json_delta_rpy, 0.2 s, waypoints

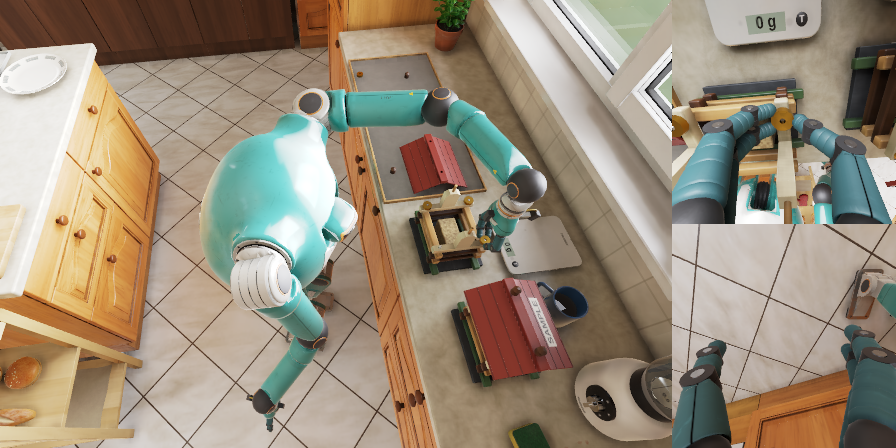R 3 -435 414, 1 0 -100, 0 100 0, 126, tips 0 -75 146, 12 74 147, -12 74 147. L 541 20 1030, 0 -1 -100, 18 -98 1, 16, tips 0 17 145, 12 -17 147, -12 -16 146. Base. Camera 234 -480 1866, -9 49 -86, 98 18 0

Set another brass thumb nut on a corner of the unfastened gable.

{"right": {"position": {"x": -0.1, "y": 0.0, "z": 0.0}, "rotation": {"roll": -0.2, "pitch": 0.3, "yaw": 0.3}, "index": {"index_x": 0.0, "index_y": -0.1, "index_z": 0.0}, "middle": {"middle_x": 0.0, "middle_y": -0.1, "middle_z": 0.0}}, "left": {"position": {"x": 0.0, "y": 0.0, "z": -0.2}, "rotation": {"roll": 0.0, "pitch": 0.0, "yaw": 0.2}, "grip": 0.20, "thumb": {"thumb_x": 0.0, "thumb_y": 4.4, "thumb_z": 0.5}, "index": {"index_x": 0.0, "index_y": -4.1, "index_z": 0.2}, "middle": {"middle_x": 0.0, "middle_y": -4.1, "middle_z": 0.3}}, "base": {"forward": -0.5, "left": 0.0, "turn_left": 0.0}}
